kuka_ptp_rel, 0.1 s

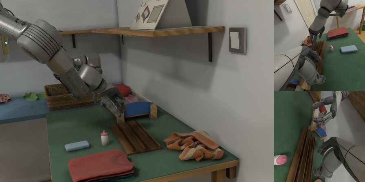R joints 43 69 -90 114 -9 -33 47, 566 -266 137, 44 -25 -86, 52 86 1, 54, tips 13 16 134, 26 86 136, 7 86 135, -11 43 71. L joints 45 30 -68 106 53 -53 19, 515 -62 136, -20 -9 -97, -45 89 1, 44, tips 14 -21 134, 26 -81 136, 7 -81 135, -11 -43 71. Torso joints 846. Base. Camera 252 -1503 517, 30 93 -22, 95 -32 -7

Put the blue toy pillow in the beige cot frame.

R: PTP_REL {A1 -0.10, A2 0.07, A3 0.04, A4 0.05, A5 -0.13, A6 0.02, A7 0.05}
R: GRIP(55.2)
L: PTP_REL {A1 0.91, A2 -2.20, A3 -1.06, A4 -0.93, A5 1.80, A6 -0.27, A7 -1.54}
L: GRIP(49.5)
L: SET_thumb({thumb_x -0.7, thumb_y 3.1, thumb_z 0.0})
L: SET_index({index_x 0.0, index_y -3.3, index_z 0.0})
L: SET_middle({middle_x 0.0, middle_y -2.3, middle_z 0.0})
